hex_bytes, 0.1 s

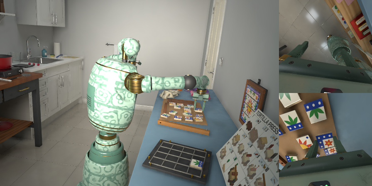R 478 521 1568, 0 100 0, 97 0 -25, 49. L -45 403 1936, 0 100 0, 44 0 -90, 110. Base. Camera 569, 2 26 96, 100 -7 0

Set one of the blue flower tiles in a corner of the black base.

73180D7B87FE7FE8B9A51800800800800800800000800800800
